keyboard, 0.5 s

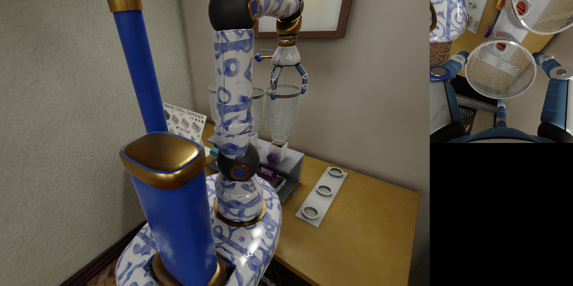R 225 256 754, 0 100 0, 67 0 74, 115, tips 0 -67 147, 55 32 147, -57 33 147. Base. Camera 716, -4 52 85, 100 8 0

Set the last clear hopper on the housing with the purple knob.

> a1 f10 w1 x15
